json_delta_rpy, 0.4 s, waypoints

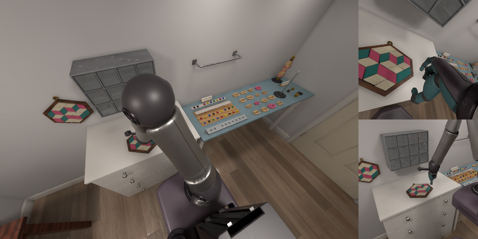R 443 105 118, 0 0 -100, 86 -50 0, 36, tips 15 12 112, 15 83 113, 7 43 74, -10 41 65, -22 39 60. Base. Camera 11 123 796, 57 -26 -78, -42 -91 0

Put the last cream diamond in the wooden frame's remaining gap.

{"arm": {"position": {"x": 1.1, "y": -7.1, "z": 6.0}, "rotation": {"roll": -0.1, "pitch": 0.2, "yaw": 0.2}, "grip": 0.39, "thumb": {"thumb_x": -0.4, "thumb_y": 0.3, "thumb_z": -0.6}, "index": {"index_x": 0.1, "index_y": 0.4, "index_z": 0.3}, "middle": {"middle_x": 0.0, "middle_y": -0.1, "middle_z": 0.0}, "ring": {"ring_x": -0.2, "ring_y": -0.5, "ring_z": 0.1}, "little": {"little_x": 0.2, "little_y": 0.1, "little_z": 0.1}}, "base": {"forward": -0.2, "left": 0.9, "turn_left": 0.0}}
